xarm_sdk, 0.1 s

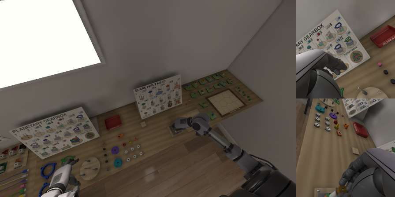R 319 -335 105, -2 -1 -100, 59 81 -2, 10, tips 14 34 124, 22 61 125, 5 57 125, -11 40 61, -27 37 55. L 369 319 220, 0 0 -100, -100 0 0, 96, tips 15 12 123, 26 -105 124, 5 -106 125, -16 -106 122, -40 -102 103. Base. Head -28 58. Camera 221 -33 910, 47 -25 -85, -47 -88 0
right.set_servo_cartesian([318.9, -335.1, 105.4, -179.1, -0.6, 143.6])
right.set_gripper_position(85)
right.move_thumb(14.1, 34.4, 124.2)
right.move_index(21.7, 60.9, 125.3)
right.move_middle(5.0, 57.2, 125.0)
right.move_ring(-11.4, 40.2, 60.5)
right.move_little(-27.1, 37.4, 55.5)
left.set_servo_cartesian([369.3, 318.9, 219.7, 180.0, -0.1, -90.0])
left.set_gripper_position(850)
left.move_thumb(15.0, 12.0, 123.1)
left.move_index(25.9, -105.4, 124.4)
left.move_middle(5.0, -106.2, 125.3)
left.move_ring(-16.1, -106.3, 121.7)
left.move_little(-39.7, -102.0, 103.2)
base.move(0.0, 0.0, 0.0)
head.move(-28.0, 58.0)

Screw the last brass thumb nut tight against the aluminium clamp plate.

right.set_servo_cartesian([319.7, -332.1, 106.2, -179.8, -0.1, 113.7])
right.set_gripper_position(0)
right.move_thumb(16.1, 46.8, 120.7)
right.move_index(21.2, 54.4, 123.2)
right.move_middle(5.0, 53.0, 123.2)
right.move_ring(-11.4, 40.7, 58.5)
right.move_little(-27.1, 37.9, 53.5)
left.set_servo_cartesian([369.3, 319.5, 219.9, 180.0, 0.0, -90.0])
base.move(0.1, 0.0, 0.0)
